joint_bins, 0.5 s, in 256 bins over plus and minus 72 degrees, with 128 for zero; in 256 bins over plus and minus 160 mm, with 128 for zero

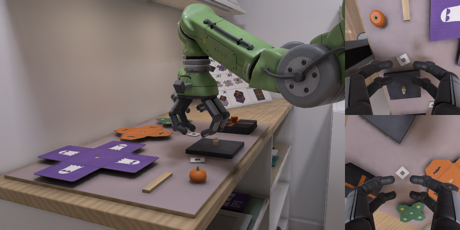R joints -1 -18 76 56 115 152 82, 487 -196 945, 0 -3 -100, 82 57 -1, 28, tips 19 -22 131, 18 22 130, -18 22 130, -18 -22 131. L joints -28 -35 80 71 113 155 -47, 379 39 935, 0 0 -100, 99 -16 0, 38, tips 18 27 131, 18 -27 131, -18 -27 131, -18 27 131. Torso joints 734. Base. Camera 106 732 1124, 43 -88 -18, -90 -44 -2

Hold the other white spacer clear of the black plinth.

128 128 128 128 128 128 128 146 128 108 141 128 146 140 128 147 140 128 110 140 128 137 105 136 139 115 141 78 128 128 128 128 128 128 128 128 128 128 128 128 128 128 128 128
